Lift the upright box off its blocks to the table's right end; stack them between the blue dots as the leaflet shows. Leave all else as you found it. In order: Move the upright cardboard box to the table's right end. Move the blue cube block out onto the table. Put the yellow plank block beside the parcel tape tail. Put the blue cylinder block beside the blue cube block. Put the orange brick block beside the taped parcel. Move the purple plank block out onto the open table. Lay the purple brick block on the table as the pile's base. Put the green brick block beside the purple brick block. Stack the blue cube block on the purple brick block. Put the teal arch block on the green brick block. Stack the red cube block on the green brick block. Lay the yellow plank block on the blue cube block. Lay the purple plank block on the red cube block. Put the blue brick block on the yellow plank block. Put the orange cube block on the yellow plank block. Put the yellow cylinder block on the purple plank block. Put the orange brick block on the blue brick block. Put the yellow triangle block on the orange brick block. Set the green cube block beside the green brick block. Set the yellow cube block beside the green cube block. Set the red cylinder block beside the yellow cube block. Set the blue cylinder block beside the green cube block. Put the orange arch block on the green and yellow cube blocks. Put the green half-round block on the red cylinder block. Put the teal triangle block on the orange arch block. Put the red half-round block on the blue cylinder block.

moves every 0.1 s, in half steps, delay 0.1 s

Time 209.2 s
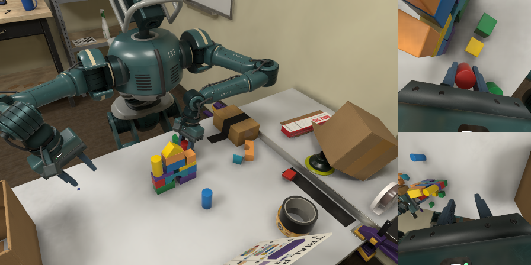C539 R425629366524595521429532437046e360604402 L483675434482597481427500569033e560614479

L499534497
L500522500
L500512500
hold
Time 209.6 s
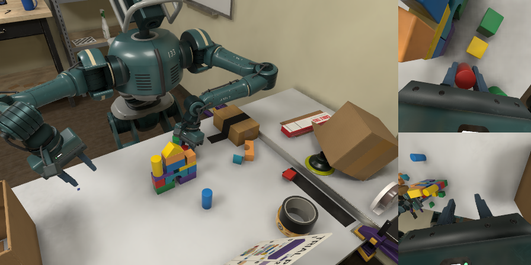C539 R426629366524595521429532437046e360604402 L483682433482596480427501569033e559617480

hold
L500500500
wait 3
L500500500500500500517
hold
hold
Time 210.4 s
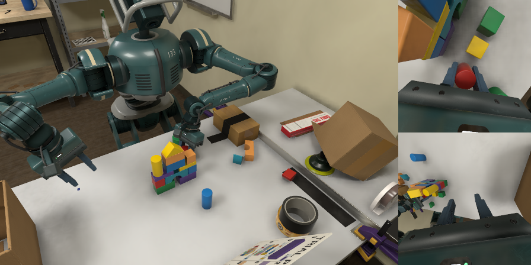C539 R425629366524595521429532437046e360604402 L483682433482596480427501569038e559617480

hold
hold
hold
L502492501
L504470505
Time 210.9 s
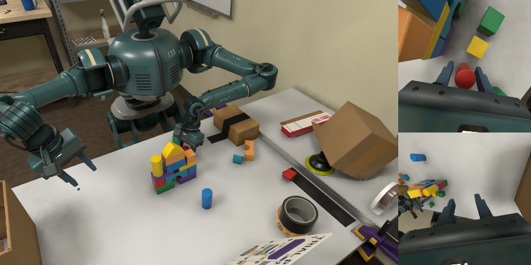C539 R425629366524595521429532437046e360604402 L483682433482596480427501569050e559617480

L507442507
L509414508
L508392506
L507378500501496498500
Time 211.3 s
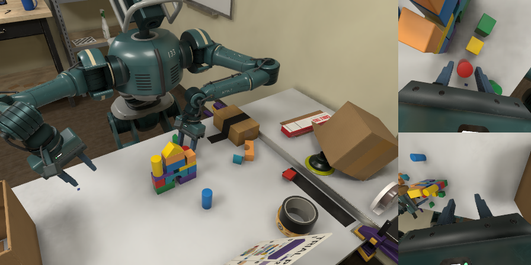C539 R426629366524595521429532437046e360604402 L485668435482596480427501569050e561608482

L513376485501490498500e497430505
L522388457502482501500e490438500
L533410428502476501500e482452490
L543450396502470501500e475476476
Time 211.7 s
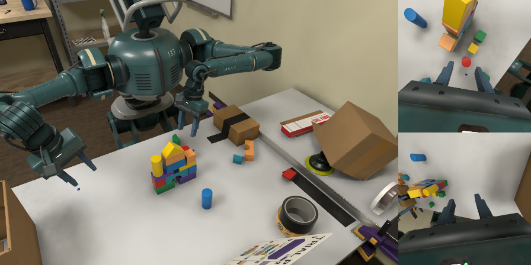C539 R425629366524595521429532437046e360604402 L487646431484596479423501563050e561598483

L548482378500468500500
L553498371500468500500
L553512374499468497500
L547542387499470497500
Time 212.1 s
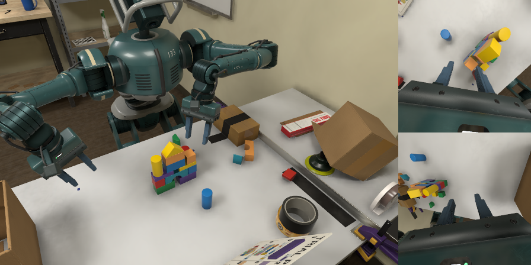C539 R426629366524595521429532437046e360604402 L498639405489597477409499542050e552595473

L538576407498472499500e467536463
L525606439498480499500e478544472
L510610468498486499500
L503592482
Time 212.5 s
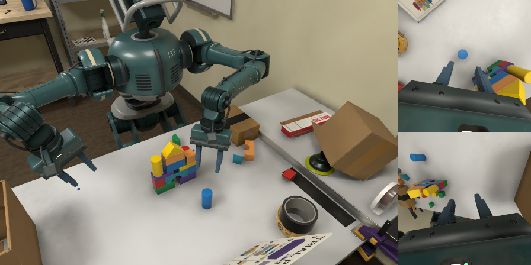C539 R425629366524595521429532437046e360604402 L505655388494597476404500527050e547604467

L499562487
L499530494
L498510499
hold
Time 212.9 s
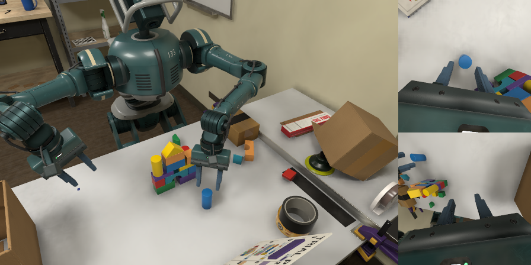C539 R426629366524595521429532437046e360604402 L505666386494597475403501525050e546608466

hold
L500526493
L499550487502498501500
L497564483
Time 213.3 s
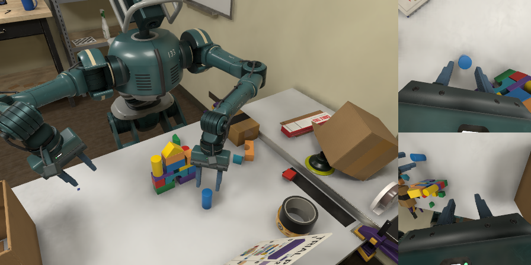C539 R425629366524595521429532437046e360604402 L505669386494597475403501525050e544611465

L496560485
L496550488
L498536489e485512490
L499520494
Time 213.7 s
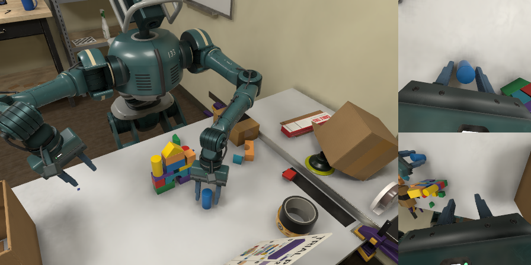C539 R426629366524595521429532437046e360604402 L504680383494597476403500524050e542616463

hold
hold
hold
L500498500500500500460
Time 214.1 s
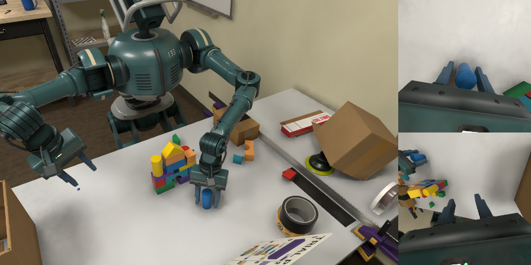C539 R426629366524595521429532437046e360604402 L504682382494597476403500524050e541617462

L500500500500500500460
L500500500500500500460
L500500500500500500463
hold
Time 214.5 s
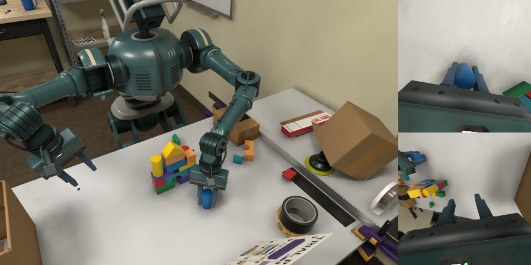C539 R425629366524595521429532437046e360604402 L504682382494597476403500524033e541617462

hold
L500496500
L500482500
L500460500500502500500
L498430499
L496406502500504500500
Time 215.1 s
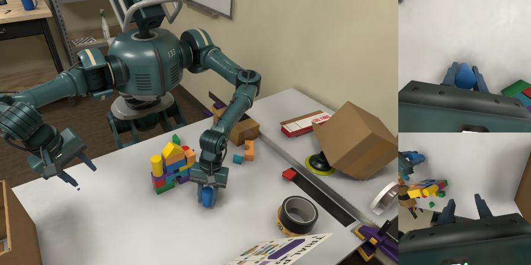C539 R426629366524595521429532437046e360604402 L504677382494597476403500525033e541613463

L493386503500504500500
L489376505501506498500e494434501
L483372507501508498500e489428502
L474376513500510500500
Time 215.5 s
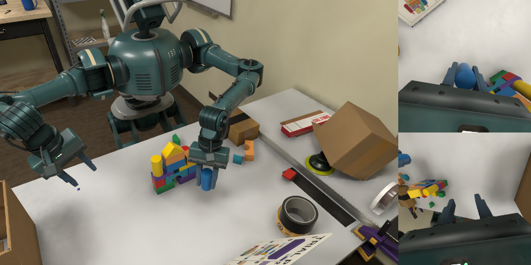C539 R426629366524595521429532437046e360604402 L502653383494597476404501528033e541600463

L450392526500514500500
L427414539500518500500
L404450550500522500500
L392482557500524500500e480480494
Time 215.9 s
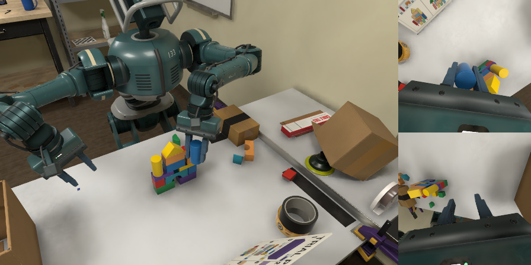C539 R425629366524595521429532437046e360604402 L491632389491597476408501538033e538591463

L385500561502524501500e474486489
L385502561502524501500e467490484
L386510562502524501500e462498481
L391526559500524500500e460504480
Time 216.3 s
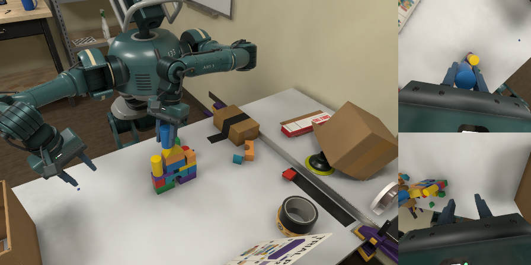C539 R426629366524595521429532437046e360604402 L470631400488597478414500552033e533589461

L412562546500522500500e470526480
L438596533502518501500e482544480
L464618521501512503500e490554483
L479622512500510500500
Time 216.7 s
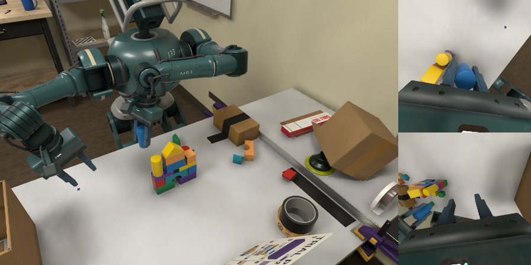C539 R425629366524595521429532437046e360604402 L451643410484597481423500564033e526594457

L488618506500508500500
L493606503
L496584502
L499560502
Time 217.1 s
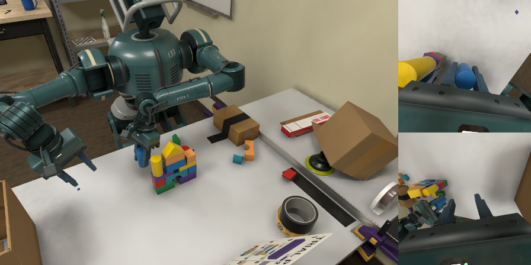C539 R426629366524595521429532437046e360604402 L448669412483597482427500569033e525608454

L500532500
hold
hold
L500498500500502500500
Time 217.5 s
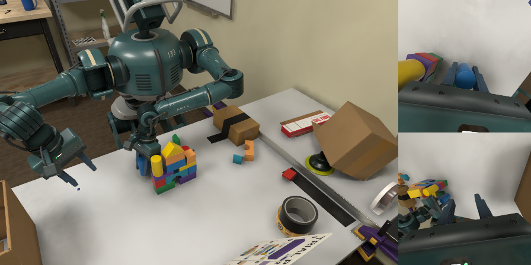C539 R426629366524595521429532437046e360604402 L448675412483597482427500568033e525611454

hold
hold
L498512499
L498526499501500498500
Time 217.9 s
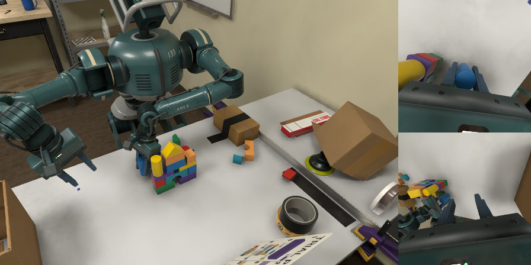C539 R426629366524595521429532437046e360604402 L448675412483597482428500569033e525611454

L498530499
L498526499e494506498
L499520502
L499512502
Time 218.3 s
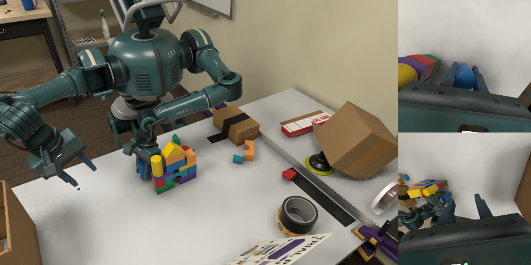C539 R426629366524595521429532437046e360604402 L447681412484597482428500569033e524613454

L500506500
hold
hold
L500502500501498498514
L500502500501498498513
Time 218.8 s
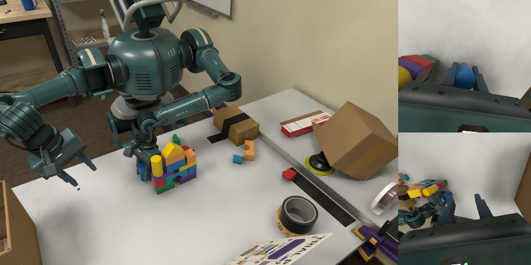C539 R425629366524595521429532437046e360604402 L447682412484597482428500569033e523613454

L500502500500500500500
hold
L502488501
L504464505
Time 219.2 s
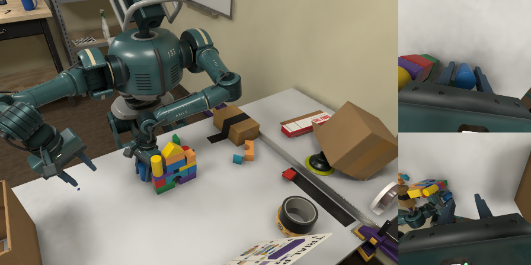C539 R426629366524595521429532437046e360604402 L447682412484597482427501569046e523613454

L507434507
L507410507
L510392507501494498500e513438509
L514380507504484501500e509430511
